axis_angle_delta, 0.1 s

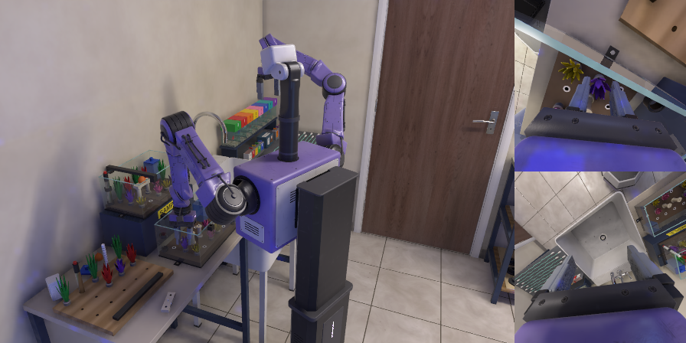R 474 -347 538, 0 0 -100, 0 100 0, 94. L 425 181 53, -6 8 -99, 77 64 0, 37. Base. Camera -699 858 929, 66 -63 -41, -70 -72 -1

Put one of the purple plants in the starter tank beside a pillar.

right position: 0.0 0.0 0.0
left position: -0.1 0.0 0.0; gripper: 5.2
base: 0.0 0.0 0.0
